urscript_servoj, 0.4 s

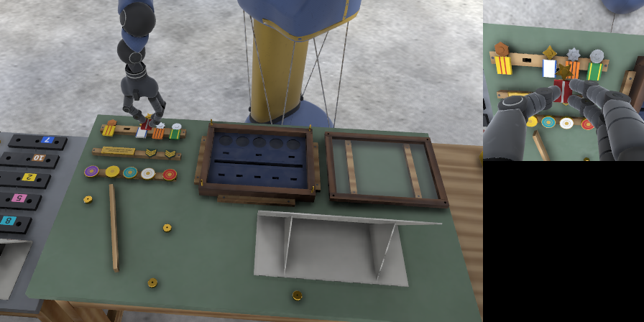R joints 36 130 -67 108 -59 22 32, 224 -900 116, 0 0 -100, 64 77 0, 12, tips 0 -16 176, 15 19 178, -15 19 178. Torso joints 631. Base. Camera 1185 -1227 1094, -51 38 -78, 59 81 1
servoj([0.6353, 2.2618, -1.1628, 1.8900, -1.0264, 0.3809, 0.5534])
rq_move(234)
set_thumb([0.000, -0.016, 0.176])
set_index([0.015, 0.019, 0.178])
set_middle([-0.015, 0.019, 0.178])
set_torso([0.631])
set_base([0.000, 0.000, 0.0000])

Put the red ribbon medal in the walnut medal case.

servoj([0.5944, 2.1728, -0.9895, 1.9528, -1.1089, 0.3376, 0.7111])
rq_move(255)
set_thumb([0.000, 0.007, 0.165])
set_index([0.015, 0.000, 0.171])
set_middle([-0.015, -0.001, 0.170])
set_base([0.000, 0.000, 0.0003])
